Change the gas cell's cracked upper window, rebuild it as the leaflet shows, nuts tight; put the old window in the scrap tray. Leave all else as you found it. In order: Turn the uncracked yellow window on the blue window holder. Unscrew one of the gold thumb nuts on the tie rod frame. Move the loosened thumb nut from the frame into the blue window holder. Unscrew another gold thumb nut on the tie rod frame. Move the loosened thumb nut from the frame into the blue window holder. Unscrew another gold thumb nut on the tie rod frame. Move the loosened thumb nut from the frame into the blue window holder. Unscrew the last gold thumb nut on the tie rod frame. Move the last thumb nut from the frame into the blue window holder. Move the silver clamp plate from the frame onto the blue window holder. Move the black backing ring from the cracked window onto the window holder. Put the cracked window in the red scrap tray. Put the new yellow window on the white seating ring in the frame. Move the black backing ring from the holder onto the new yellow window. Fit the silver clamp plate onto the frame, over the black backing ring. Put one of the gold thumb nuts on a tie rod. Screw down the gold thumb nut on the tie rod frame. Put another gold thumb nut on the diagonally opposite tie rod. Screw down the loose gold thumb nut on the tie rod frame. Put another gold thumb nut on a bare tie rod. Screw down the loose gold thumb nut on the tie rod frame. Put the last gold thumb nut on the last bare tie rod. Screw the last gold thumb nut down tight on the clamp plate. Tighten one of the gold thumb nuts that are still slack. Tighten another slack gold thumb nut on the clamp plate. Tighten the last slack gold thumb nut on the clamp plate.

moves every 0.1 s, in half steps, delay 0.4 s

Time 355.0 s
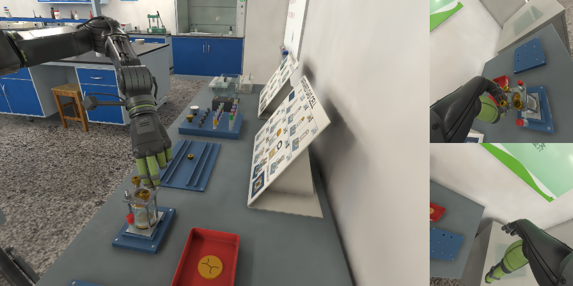C528 R428508259500600500591500458096t515488623i521606624m504606625r487607622l472604602e351494226 L467580360512599495477508597010t515465624i524440625m506440624r490457556l478458551e418518447

L501500498500602500500
L500500497500614500500
L501500496500620500500
L500500494500620500500e557496370
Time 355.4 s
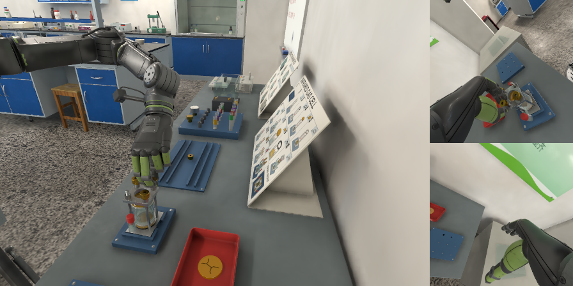C528 R428508259500600500591500458096t515488623i521606624m504606625r487607622l472604602e351494227 L468580360508599489530508595010t516465624i524439625m506440624r490457556l478458551e424524440

L500500494500618500500t499484495i499509498m500507498
L500500494500604500500e527492389
L498500496502586501500t499485495i499509498
Re504500501 L497500497503558500500t500493498i499504499m500504499e507486443
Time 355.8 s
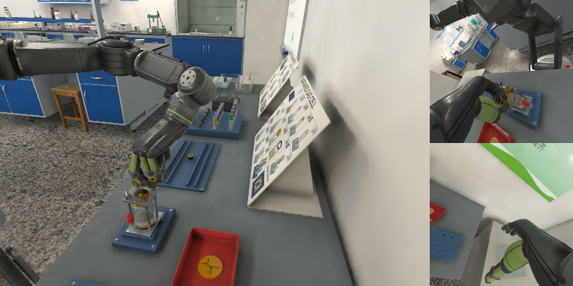C528 R428508259500600500591500458096t515488623i521606624m504606625r487607622l472604602e351494227 L468580359498599486587509548010t516465624i524439625m506440624r490457556l478458551e434527424

L496502499501528498500t501500500i499499500m500500499
L496500499t501502500i499497500m500498500
Lt500504499i500495499m500496499
Lt499507500i500494500m500494500r500501502l500501502
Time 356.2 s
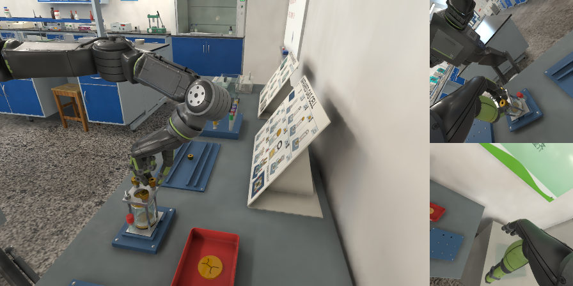C528 R428508259500600500591500458096t515488623i521606624m504606625r487607622l472604602e351494227 L468580359489599491597509477010t515464624i525440626m506439625r490457556l478458551e441524400

Lt499508500r500501504l500501503
Lt499505500i499499500m500498500r500503505l501502506
Lt500501500r500501506l500501504
Lm500501500l500500503
